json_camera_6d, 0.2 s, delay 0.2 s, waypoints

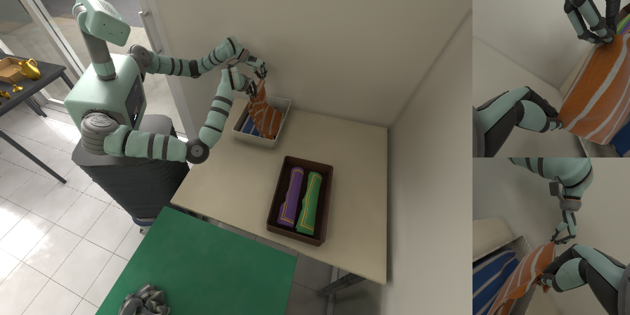R 73 -277 973, 40 50 76, 32 -86 40, 0, tips 14 33 104, 18 42 105, 3 39 105. L 126 -391 1070, 42 55 72, -84 -6 54, 0, tips 13 -31 106, 17 -43 106, 5 -43 107. Base. Camera 838, -7 -61 -79
{"right": {"position": [0.073, -0.277, 0.973], "rotation": [-0.855, -0.086, 0.511, 0.323, -0.860, 0.396], "gripper": 0.000, "thumb": [0.014, 0.033, 0.104], "index": [0.018, 0.042, 0.105], "middle": [0.003, 0.039, 0.105]}, "left": {"position": [0.126, -0.391, 1.070], "rotation": [-0.341, 0.832, -0.438, -0.841, -0.061, 0.538], "gripper": 0.000, "thumb": [0.013, -0.031, 0.106], "index": [0.017, -0.043, 0.106], "middle": [0.005, -0.043, 0.107]}, "base": [0.000, 0.000, 0.000]}

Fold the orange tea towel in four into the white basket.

{"right": {"position": [0.045, -0.265, 1.010], "rotation": [-0.876, -0.093, 0.472, 0.317, -0.851, 0.420], "gripper": 0.000, "thumb": [0.019, 0.070, 0.081], "index": [0.015, 0.016, 0.090], "middle": [0.004, 0.027, 0.097]}, "left": {"position": [0.094, -0.380, 1.109], "rotation": [-0.341, 0.822, -0.456, -0.864, -0.082, 0.497], "gripper": 0.000, "thumb": [0.015, -0.058, 0.095], "index": [0.016, -0.028, 0.099], "middle": [0.004, -0.031, 0.101]}, "base": [0.000, 0.000, 0.001]}
